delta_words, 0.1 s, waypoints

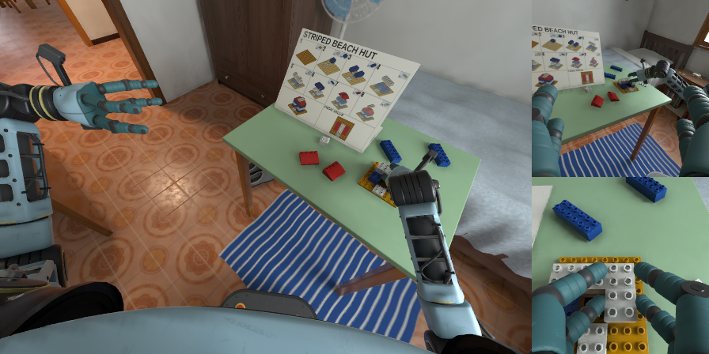R 409 478 333, 53 64 55, 72 0 -69, 24, tips 19 -20 131, 19 20 131, -19 21 131, -19 -21 131. L -233 230 337, 98 13 17, 20 -21 -96, 112, tips 19 66 131, 19 -66 131, -19 -66 131, -19 66 131. Base. Camera 1260, 0 81 58, 100 0 0

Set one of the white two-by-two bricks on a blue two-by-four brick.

R right 1 down 11 away 1 tipaway 0 open 1t500500500i500500500m500485495r500515495 L right 0 B500500500
